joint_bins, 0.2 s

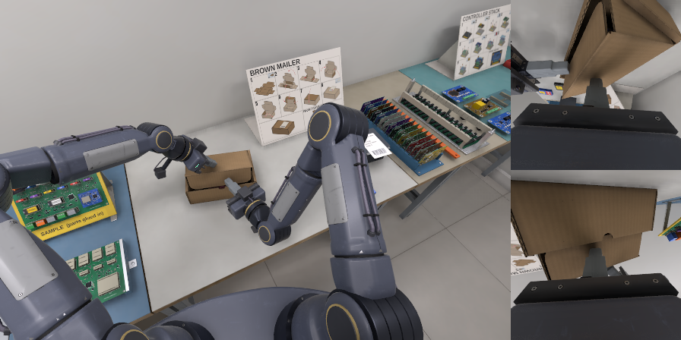R joints -2 68 5 124 -18 -83 153, 505 -8 900, 88 46 -14, -46 89 0, 0. L joints 22 52 45 93 -43 36 150, 558 36 945, 23 -52 -82, 91 41 0, 0. Torso joints 537. Base. Head -10 52. Camera 48 -13 1543, 61 -11 -79, -17 -98 0

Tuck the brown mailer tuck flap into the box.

126 132 124 126 127 124 130 0 130 130 129 131 122 126 132 0 128 128 128 128 128 128
